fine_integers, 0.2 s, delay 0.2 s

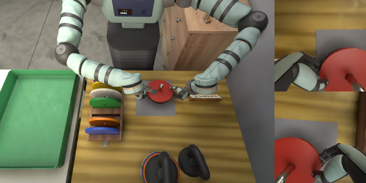R 458 76 60, -60 59 -54, 38 -38 -84, 16, tips 12 29 103, 20 56 106, 6 57 106. L 459 195 58, -56 -63 -54, -36 -40 84, 16, tips 12 -29 103, 19 -56 106, 4 -58 106. Base. Camera 773 9 715, -42 2 -91, 0 100 2
45845,7615,6027,-20124,-8375,4573,1554,1192,2851,10329,2026,5595,10564,565,5735,10611,45923,19512,5831,20219,-7840,-4230,1562,1150,-2867,10325,1921,-5606,10568,441,-5771,10614,0,0,0

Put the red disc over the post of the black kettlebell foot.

45886,5841,5772,-20153,-8389,4535,1821,1247,2536,10375,1992,5520,10480,547,5456,10488,45856,21256,5551,20270,-7873,-4211,1880,1213,-2506,10361,1952,-5549,10486,547,-5527,10518,10,5,0
